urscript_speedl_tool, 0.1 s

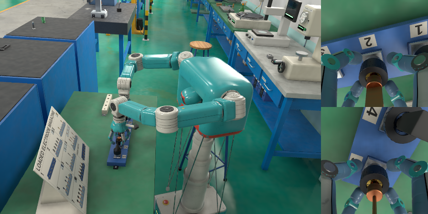R -152 874 1338, 1 100 -2, -92 2 40, 47, tips 0 -30 123, 30 0 123, 0 30 123, -29 0 123. L -153 871 1111, -1 100 0, 51 0 -86, 46, tips 0 30 123, 30 0 123, 0 -30 123, -30 0 123. Base. Camera 936, 3 51 86, 100 -7 0

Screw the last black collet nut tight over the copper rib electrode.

speedl(in_tool([0.000, 0.000, 0.000, 0.00, 0.00, 0.00]), a=5) # right
rq_move(161) # right
set_thumb([0.000, 0.000, 0.000]) # right
set_index([0.000, 0.000, 0.000]) # right
set_middle([0.000, 0.000, 0.000]) # right
set_ring([0.000, 0.000, 0.000]) # right
speedl(in_tool([0.000, 0.000, 0.000, 0.00, 0.00, 0.00]), a=5) # left
rq_move(161) # left
set_thumb([0.000, 0.000, 0.000]) # left
set_index([0.000, 0.000, 0.000]) # left
set_middle([0.000, 0.000, 0.000]) # left
set_ring([0.000, 0.000, 0.000]) # left
set_base([0.000, 0.000, 0.00])
